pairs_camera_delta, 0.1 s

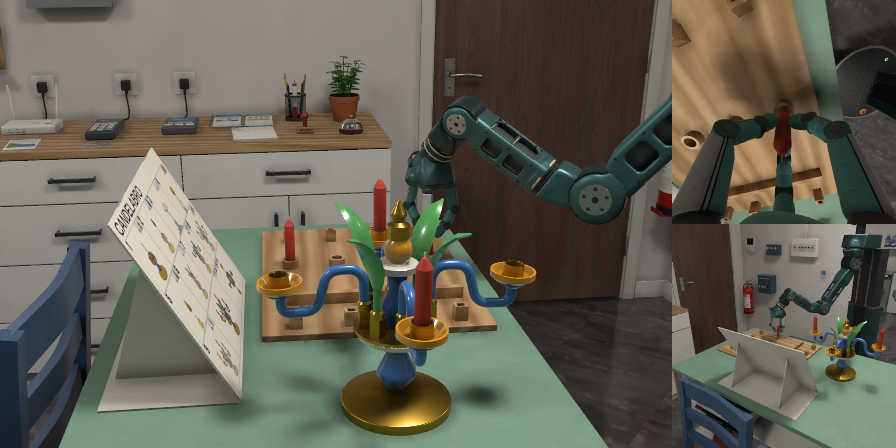R 180 13 1486, 1 94 33, 71 23 -67, 20, tips 0 -18 152, 14 8 152, -18 10 152. Base. Camera 571, -1 -95 -32

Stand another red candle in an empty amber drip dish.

grip=-18 thumb thumb_x=+0 thumb_y=+3 thumb_z=+0 index index_x=-4 index_y=-2 index_z=+0 middle middle_x=+4 middle_y=-2 middle_z=+0 | base forward=+0 left=+0 turn_left=+0.0
